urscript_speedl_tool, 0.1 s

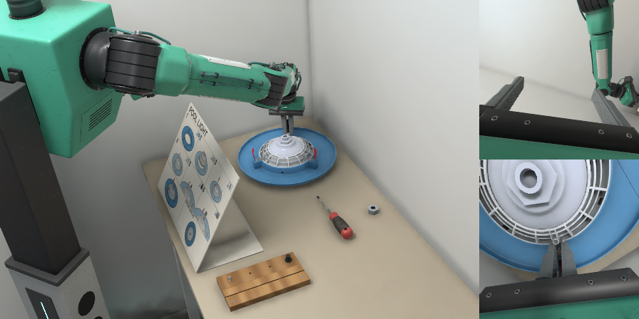R 40 1155 1770, 0 100 0, -98 0 22, 8. L -298 796 1609, 95 -27 14, 27 96 2, 110. Base. Camera 1202, -6 58 81, 99 10 0

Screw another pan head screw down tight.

speedl(in_tool([-0.001, 0.006, 0.000, 0.00, 0.00, 1.08]), a=5) # right
rq_move(243) # right
speedl(in_tool([0.000, 0.000, 0.000, 0.00, 0.00, 0.00]), a=5) # left
rq_move(0) # left
set_base([0.000, 0.000, 0.00])
